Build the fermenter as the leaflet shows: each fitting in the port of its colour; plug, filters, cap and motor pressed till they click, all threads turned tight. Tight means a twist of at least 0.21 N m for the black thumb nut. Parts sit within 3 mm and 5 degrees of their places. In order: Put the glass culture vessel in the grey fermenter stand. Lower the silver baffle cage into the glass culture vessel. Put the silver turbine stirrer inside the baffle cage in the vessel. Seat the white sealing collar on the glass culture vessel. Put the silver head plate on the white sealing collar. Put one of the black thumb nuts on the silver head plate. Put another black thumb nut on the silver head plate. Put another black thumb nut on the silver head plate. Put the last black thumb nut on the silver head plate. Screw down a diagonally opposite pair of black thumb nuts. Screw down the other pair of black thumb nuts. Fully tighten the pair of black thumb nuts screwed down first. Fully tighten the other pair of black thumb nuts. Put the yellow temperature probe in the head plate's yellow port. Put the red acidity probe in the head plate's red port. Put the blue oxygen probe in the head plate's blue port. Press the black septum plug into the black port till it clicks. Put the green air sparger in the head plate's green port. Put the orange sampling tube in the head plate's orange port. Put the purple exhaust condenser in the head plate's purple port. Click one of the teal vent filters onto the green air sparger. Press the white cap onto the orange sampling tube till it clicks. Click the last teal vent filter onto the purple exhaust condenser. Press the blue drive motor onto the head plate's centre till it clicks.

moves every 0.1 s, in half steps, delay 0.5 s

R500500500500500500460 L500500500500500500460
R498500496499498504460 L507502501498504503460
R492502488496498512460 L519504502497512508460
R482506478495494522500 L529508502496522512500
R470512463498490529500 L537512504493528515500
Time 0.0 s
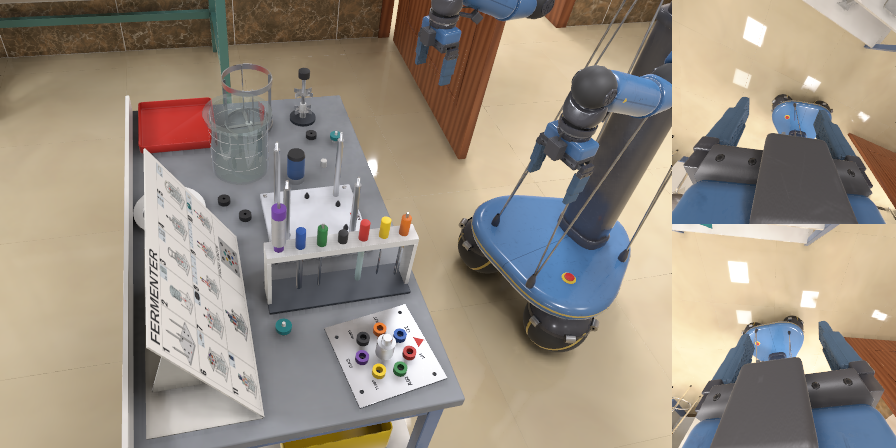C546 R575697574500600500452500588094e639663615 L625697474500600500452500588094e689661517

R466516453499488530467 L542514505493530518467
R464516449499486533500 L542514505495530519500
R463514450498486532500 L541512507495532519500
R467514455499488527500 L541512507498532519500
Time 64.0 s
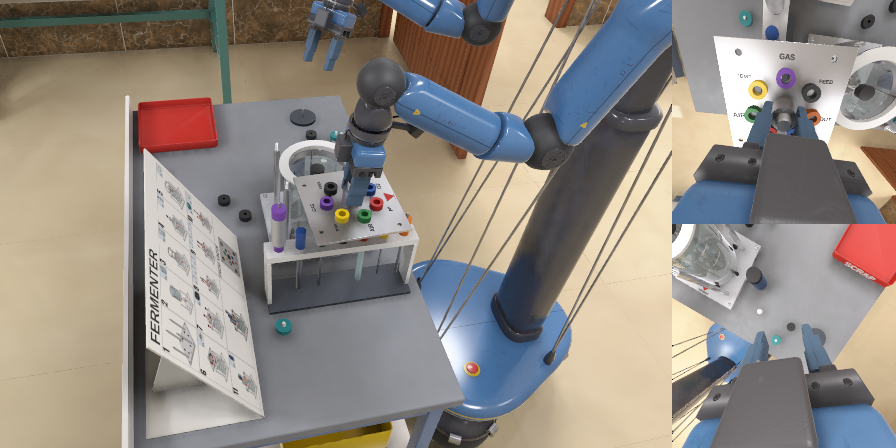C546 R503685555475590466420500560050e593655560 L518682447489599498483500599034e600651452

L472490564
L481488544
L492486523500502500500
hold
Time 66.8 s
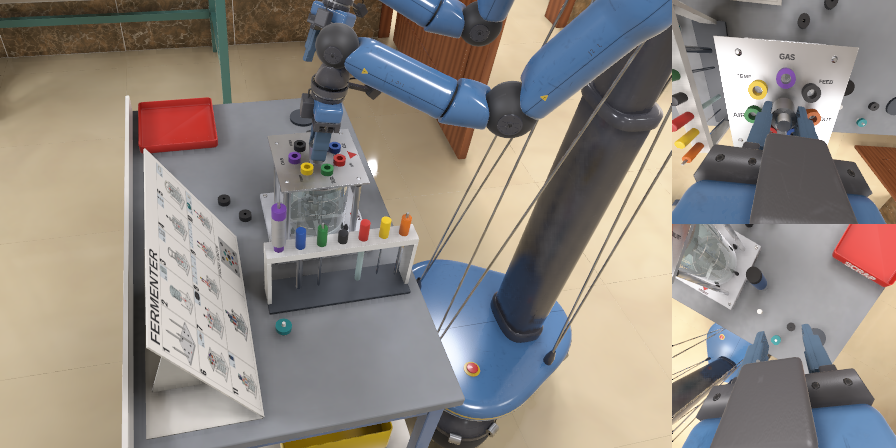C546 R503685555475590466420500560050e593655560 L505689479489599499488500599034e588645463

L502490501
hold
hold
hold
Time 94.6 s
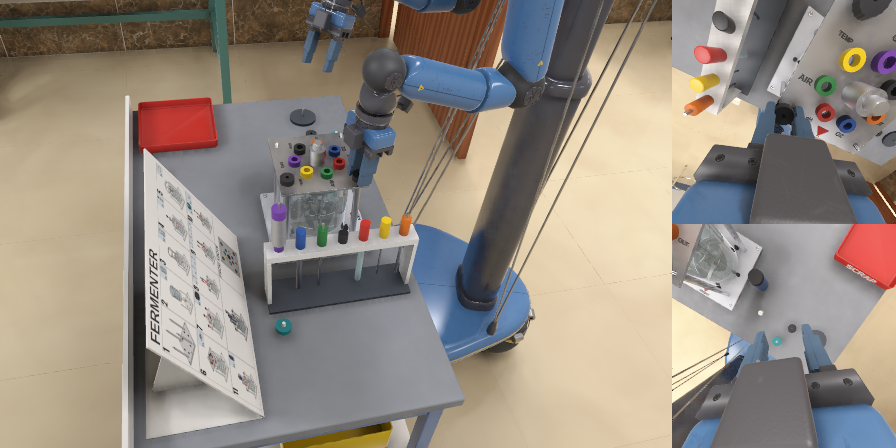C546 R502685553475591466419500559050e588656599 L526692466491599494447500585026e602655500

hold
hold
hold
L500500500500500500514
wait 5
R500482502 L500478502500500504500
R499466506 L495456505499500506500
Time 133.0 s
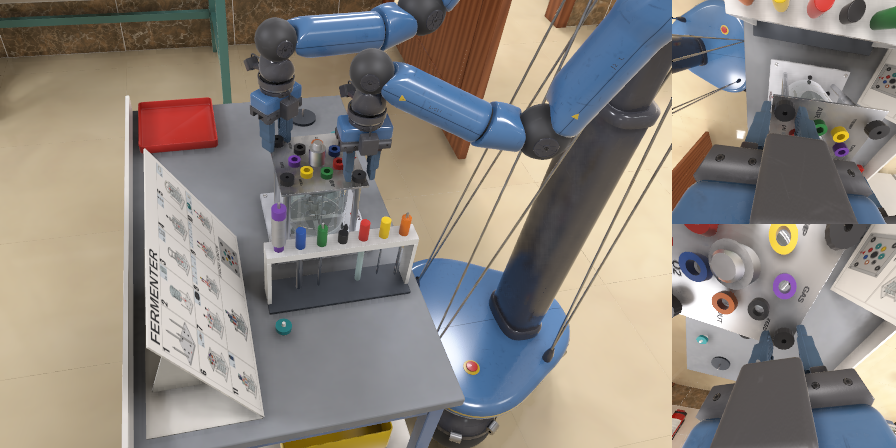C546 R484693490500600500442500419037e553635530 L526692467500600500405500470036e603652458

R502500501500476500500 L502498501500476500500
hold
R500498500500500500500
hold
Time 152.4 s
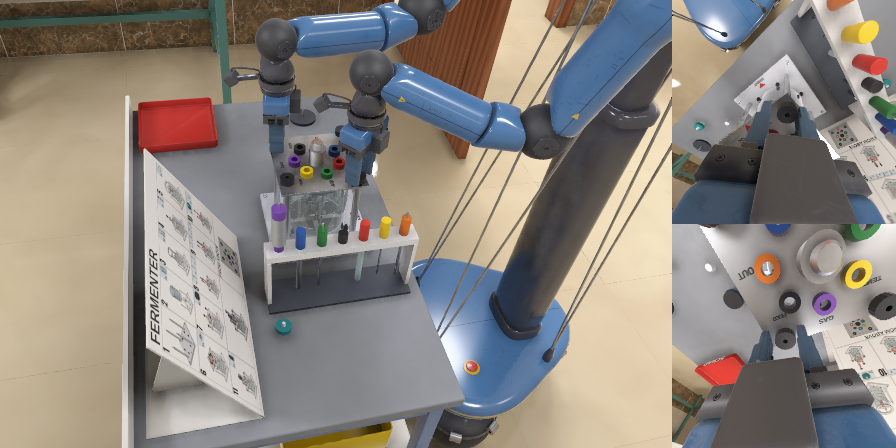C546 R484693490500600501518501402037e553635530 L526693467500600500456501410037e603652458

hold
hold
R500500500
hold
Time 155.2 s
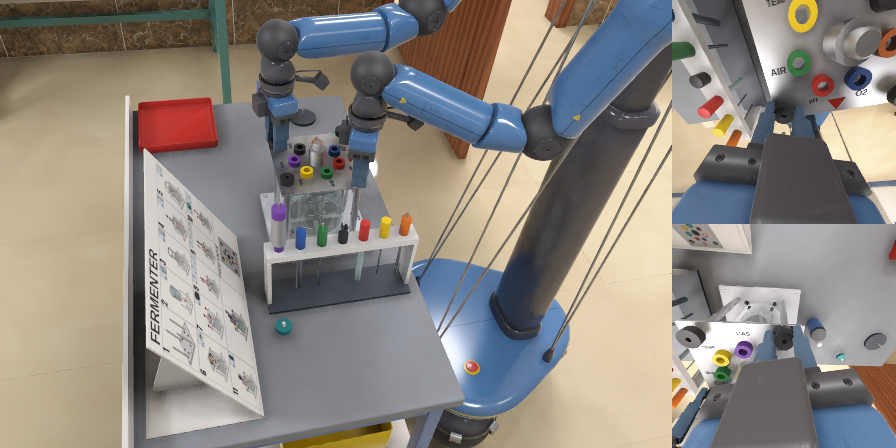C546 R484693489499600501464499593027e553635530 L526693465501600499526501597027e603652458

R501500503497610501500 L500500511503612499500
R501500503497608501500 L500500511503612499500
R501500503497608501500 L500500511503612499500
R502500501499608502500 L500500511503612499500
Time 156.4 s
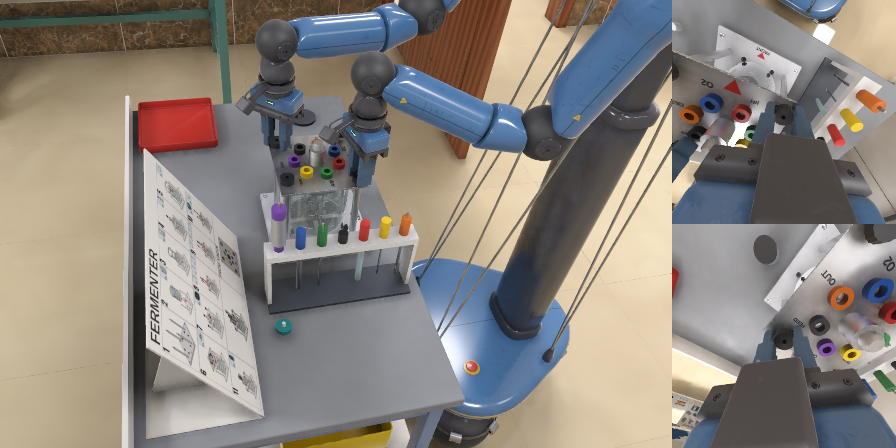C546 R484694490500600501581501442027e553635530 L526693466500600499531499405026e603652458

L501498503500500500500
hold
hold
hold
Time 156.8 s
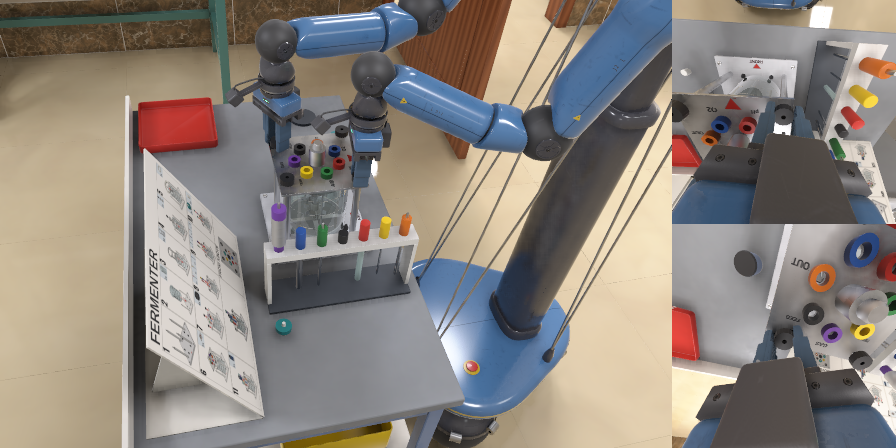C546 R484694490500600501567501425027e553635529 L526693466500600499510499400026e604652458

hold
L500500500
hold
hold
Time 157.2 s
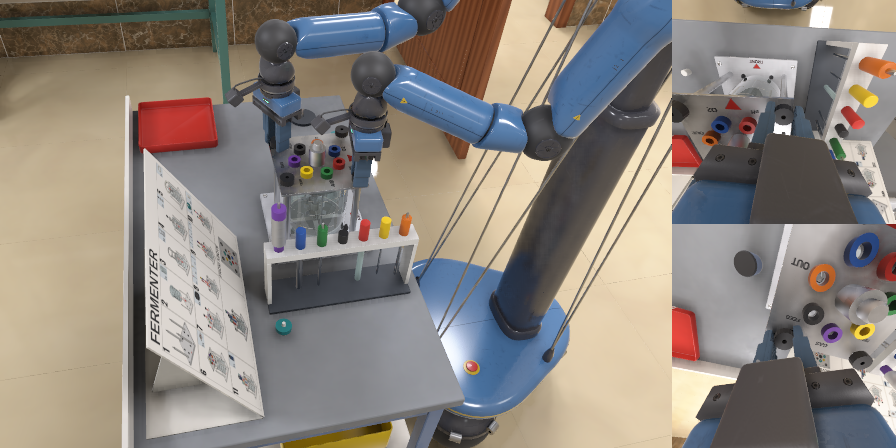C546 R484694490500600501567501425027e553635529 L526693466500600499510499401026e604652457

hold
R499500502499500502510 L500500500500500500510
R499500502499500502509
hold
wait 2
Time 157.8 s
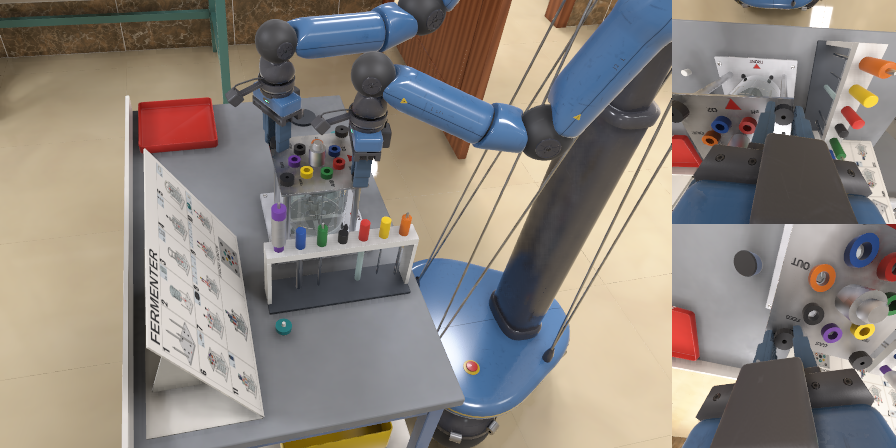C546 R484694490500600501567501425027e553635529 L526693466500600499510499400026e604652457

hold
R502498501500492500500 L501498503500494500500
R503498499500470500500 L501498507502472501500
R501500498500444500500 L500498511502446501500
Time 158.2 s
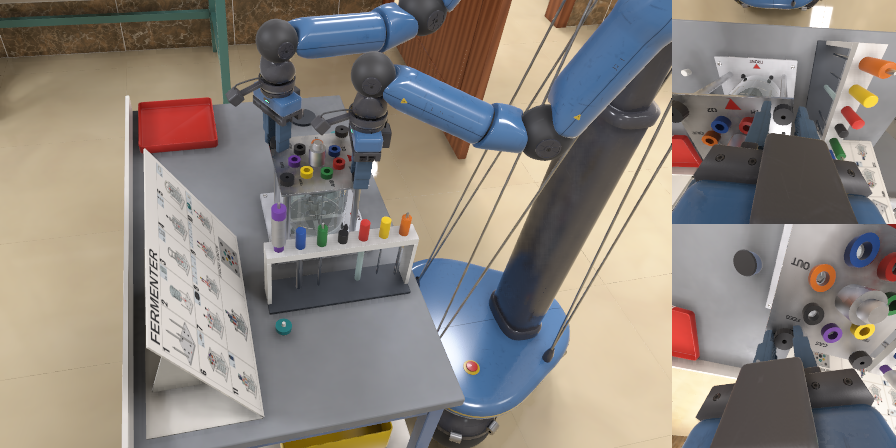C546 R484694490500600501567501425029e553635530 L526693466500600499510499400036e604652457

R500500500501418498500 L499500506500420500500
R500498500501402498500 L499500502500402500500
R499500502500396500500 L499500502500396500500
R500500500500394500500 L500500500500396500500
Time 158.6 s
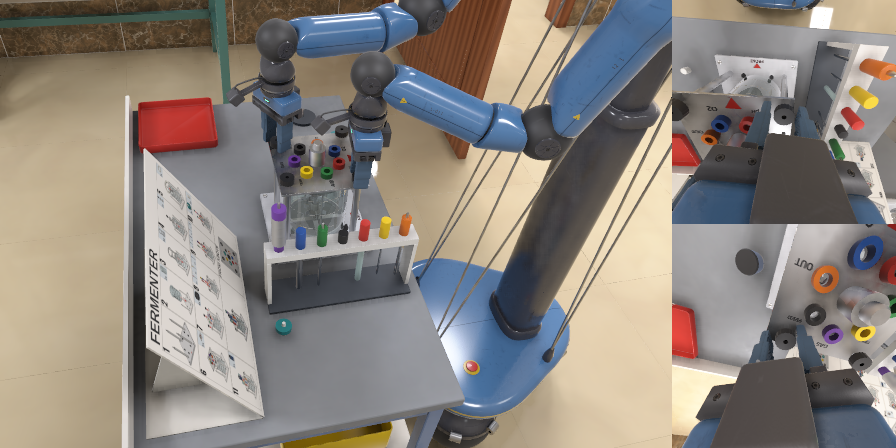C546 R484694490500600501571501429036e553635530 L526693466500600500515500401036e604652457

R502500501500394500500 L502498501500394500500
R502498501500396500500 L502498501502394501500
R500498500501394498500 L500500500502394501500
R500498500501394498500 L500500500500394500500
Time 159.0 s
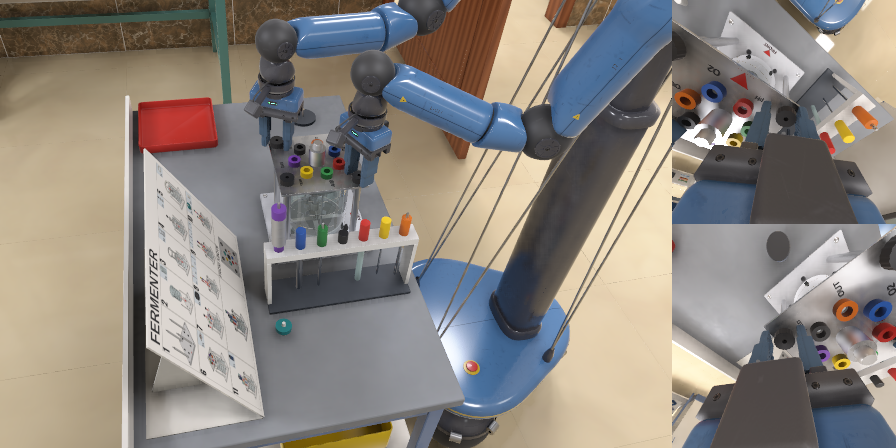C546 R484693490500600501599500486036e553635529 L526693467499600500571500430036e603652458

R500500500500394500500 L500500500500394500500
R500502500500394500500 L500500500500394500500
R500500500500396500500 L500498500501396498500
R500498500500396500500 L502498501501396498500
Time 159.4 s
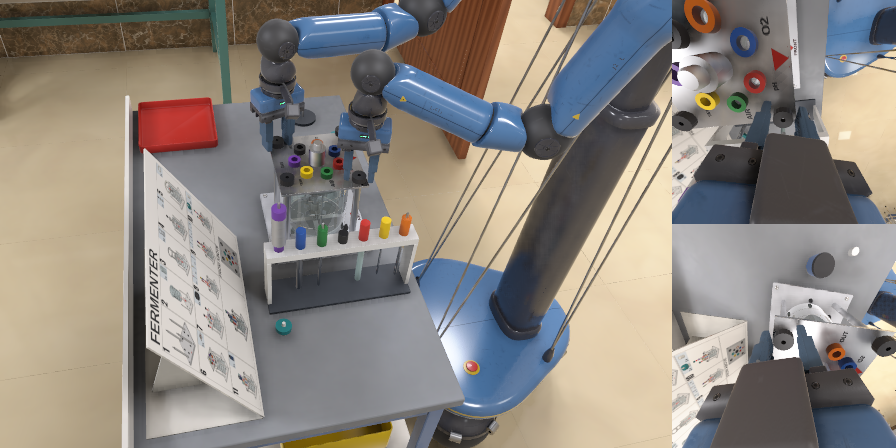C546 R484693490500600501572500570036e553635530 L526693467499600500599501513036e603652458

R500498500500394500500 L502500501500394500500
R502498501502394501500 L502500501500394500500
R502498501502396501500 L504500502500394500500
R502500501501396498500 L503498503500396500500
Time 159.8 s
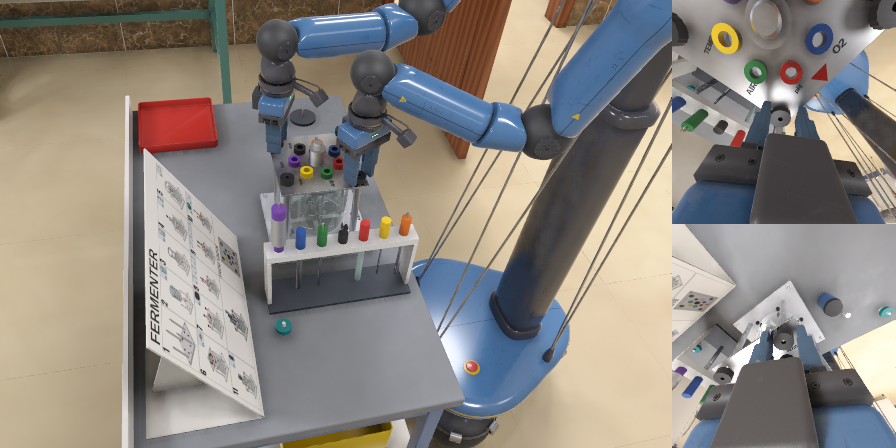C546 R484694490499600501509500600036e554635530 L526693467500600500567500574036e603652458

R502500501501394498500 L501498503500396500500
R500498500500394500500 L499498502500394500500
R500498500500394500500 L500500500500394500500
R500500500500400500500 L500500500500400500500
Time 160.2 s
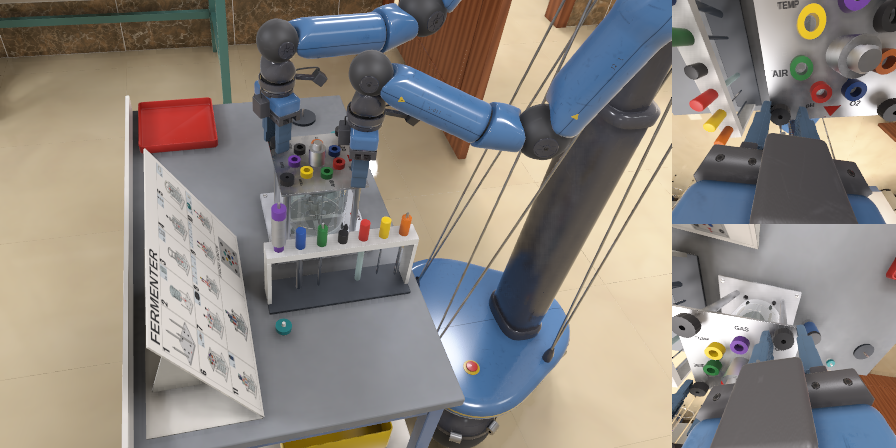C546 R484694490499600500434499575036e554636530 L526693467500600500492500600037e603652458

R500500500500418500500 L500500500500418500500
R502500501500444500500 L500498500499442502500
R502498501500472500500 L500498500499472502500
L502500501500492500500
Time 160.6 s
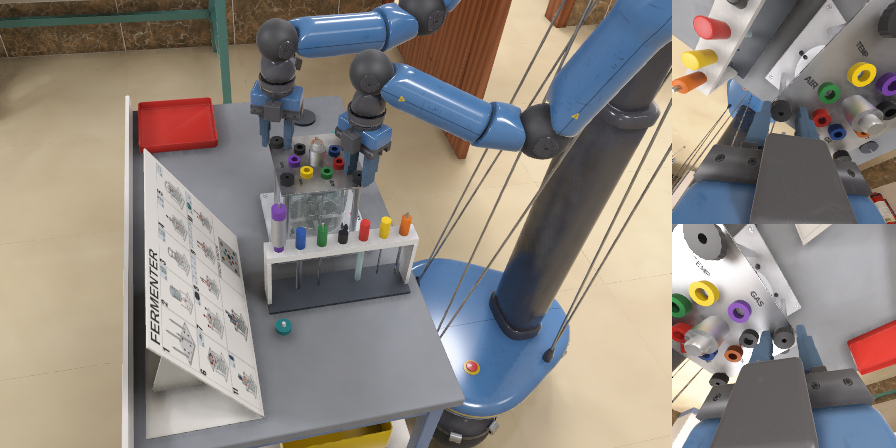C546 R484693490499600500400499504036e554635530 L526693467501600500423501563036e603652458

R500500500
R500500500500500500500 L500500500
hold
R500498500500500500464 L500498500500500500464
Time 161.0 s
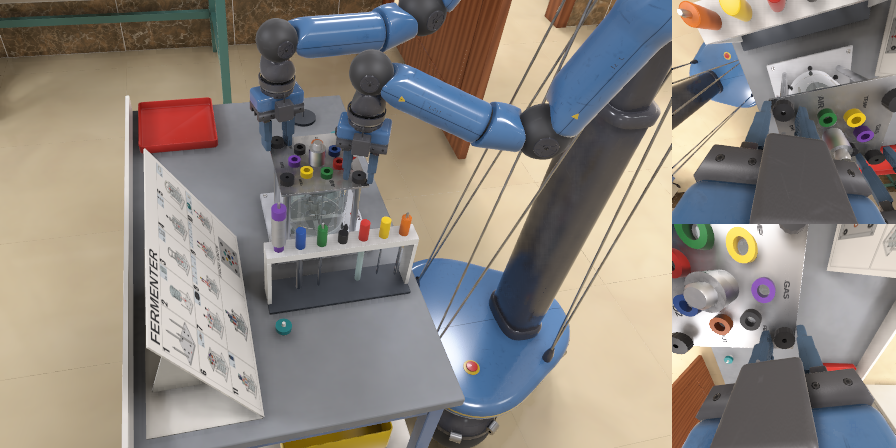C546 R484694490500600500413500451036e554636530 L526693467500600500401500513036e603652458

hold
R500500500
L500500500
hold
hold
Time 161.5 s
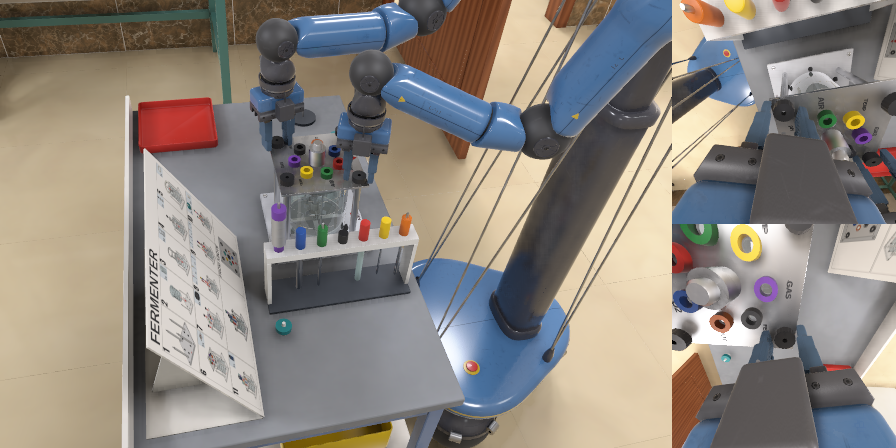C546 R484694490500600500413500451036e553635530 L526693467501600500401501513036e603652458

R503500499500508500500 L498500499502508501500
R503500499500530500500 L500500500502530501500
R502500501500556500500 L498500499499556502500
R502500501500582500500 L498500499499582502500
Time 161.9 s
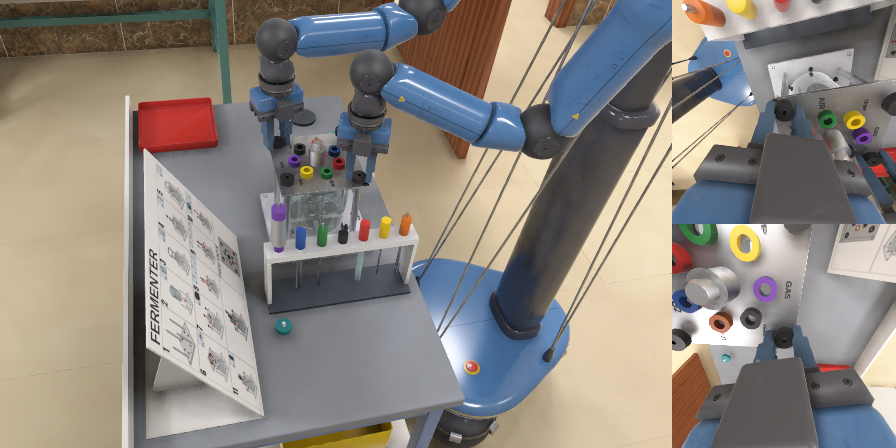C546 R484693490500600500413500451027e553635530 L526693467501600500401501513027e603652458

R502500501500598500500 L496500500500600500500
R500500500500604500500 L495500502500606500500
R501500498500606500500 L493500501501608503500
R501500498500608500500 L492500503501608503500
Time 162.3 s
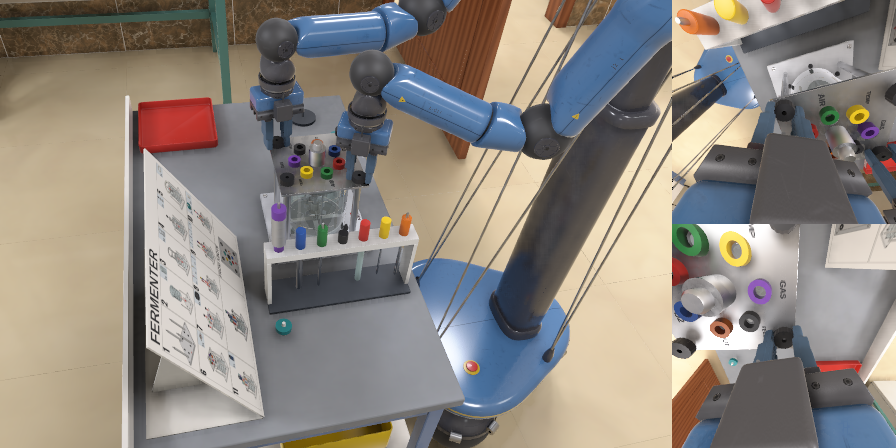C546 R484693490500600500404499472027e553635530 L526693467501600500406501534027e603652458

R500500500500606500500 L491500505501608503500
R500500500499606502500 L490500509502608501500
R498500499499608502500 L491500509502608501500
R498500499500608500500 L492500512504608502500
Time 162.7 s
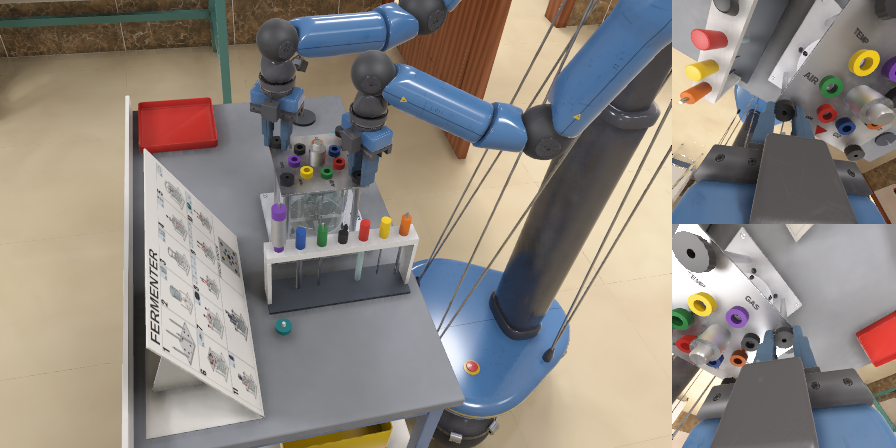C546 R484693490500600500412499547027e553635530 L527693466501600499457501590027e603652458

R497500501499606502500 L492500512504608502500
R497500501499608502500 L493500515504610502500
R497500501499608502500 L495500515504608502500
R499500502499606502500 L497500516504608502500
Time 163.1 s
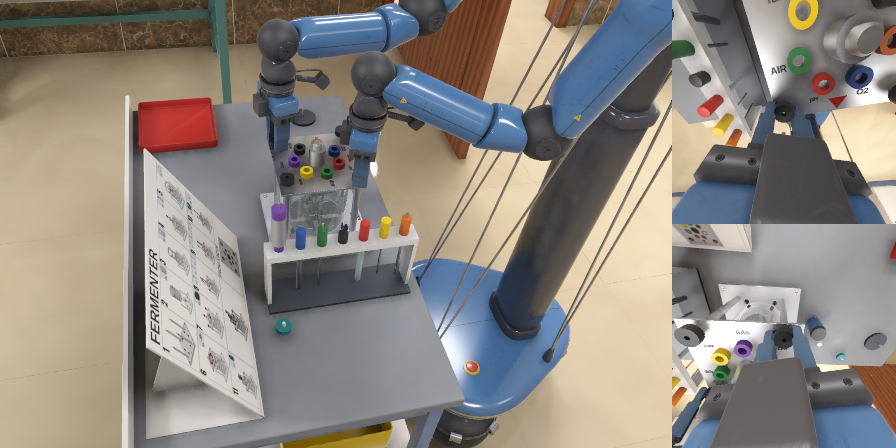C546 R484694490499600501463499593027e554636530 L527693465501600499525501597027e603652458

R498500504499606502500 L497500516503610499500
R498500504499608502500 L499500517503610499500
R498500504499608502500 L501500518504608500500
R498500504499608502500 L501500518504608500500
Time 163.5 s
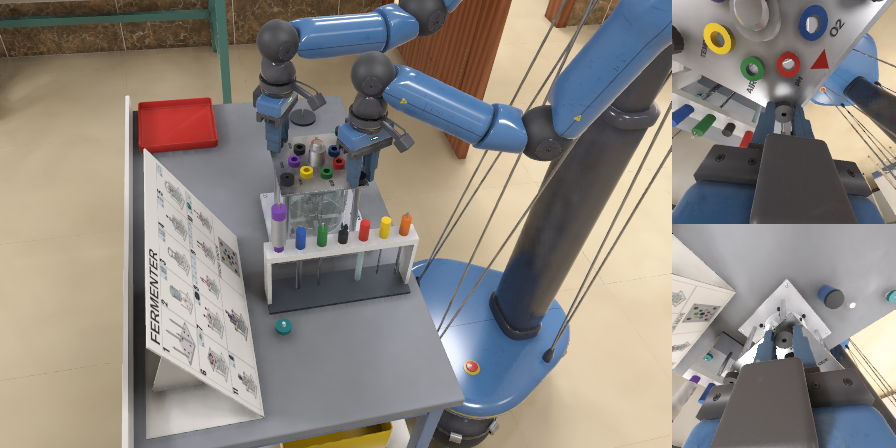C546 R484694489500600501551499586027e553635530 L526693465500600498592501539026e603652457

R500500504499608502500 L503500517503608499500
R500500504498608504500 L503500517503610497500
R500500504499602502500 L504500515503604497500
R502500505499584502500 L506498516503584499500
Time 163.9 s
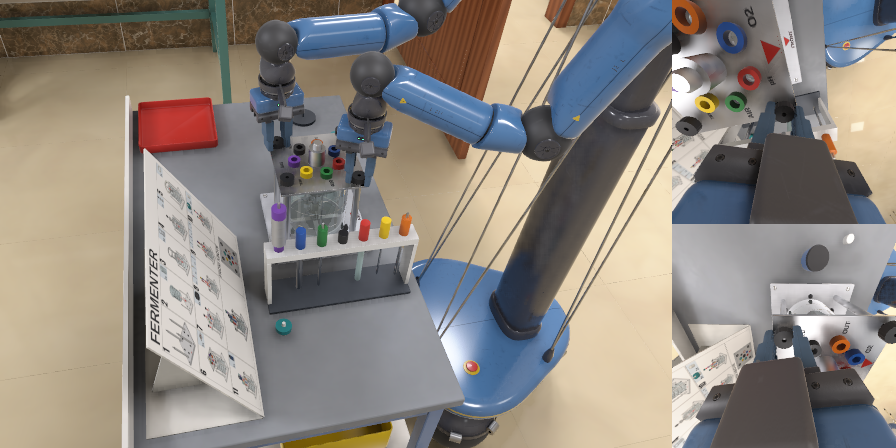C546 R484694489500600502597499523027e553635529 L526693465499600498592500461026e603652458

R502498505499560502500 L507498514503560499500
R502498505500532500500 L507498514503532499500
hold
hold
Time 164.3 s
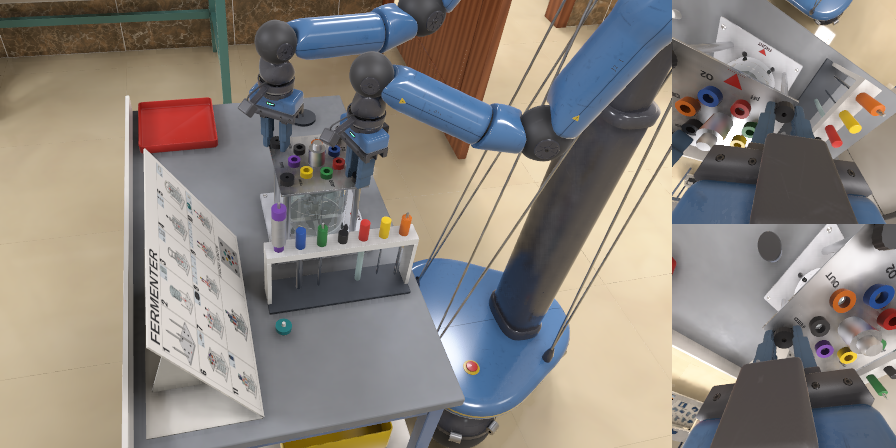C546 R484694489500600501585500447028e553635529 L525693465499600499536499407026e603652458

hold
hold
hold
R504498506
